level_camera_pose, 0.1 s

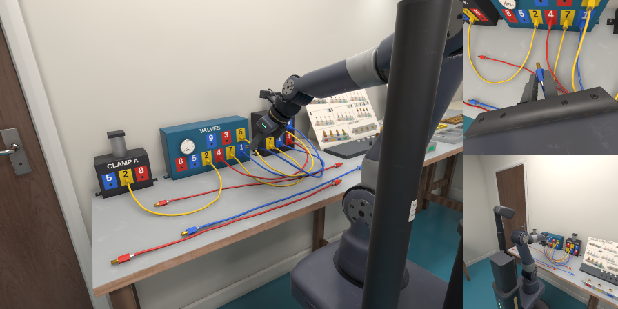R 56 249 799, -52 76 40, 60 -1 80, 15. Base. Camera 398, -2 33 94, 100 7 0
R514562450448576540560499580015 B500500500

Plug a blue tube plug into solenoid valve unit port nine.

R503560458455575549574500568000
